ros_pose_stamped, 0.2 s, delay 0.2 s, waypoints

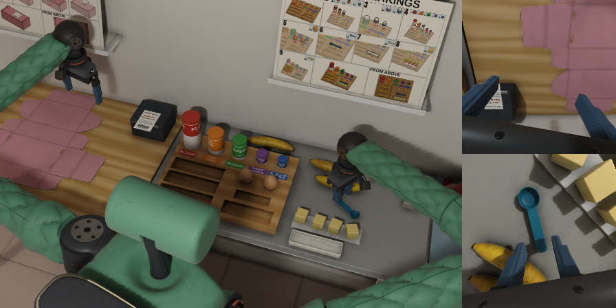R 693 -179 44, 0 0 -100, -94 35 0, 37. L 480 617 243, 0 0 -100, 0 100 0, 110. Camera -393 -442 1359, 58 35 -73, 52 -85 1
right_pose: {position: {x: 0.6928, y: -0.1788, z: 0.0442}, orientation: {x: 0.571, y: -0.821, z: -0.001, w: 0.000}}
right_gripper: {position: 0.0366}
left_pose: {position: {x: 0.4804, y: 0.6171, z: 0.2430}, orientation: {x: 0.000, y: -1.000, z: -0.001, w: 0.001}}
left_gripper: {position: 0.1100}

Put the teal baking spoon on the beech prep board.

right_pose: {position: {x: 0.6912, y: -0.1797, z: 0.0382}, orientation: {x: 0.571, y: -0.821, z: 0.000, w: 0.000}}
left_pose: {position: {x: 0.4803, y: 0.6167, z: 0.2434}, orientation: {x: 0.001, y: -1.000, z: -0.001, w: 0.001}}
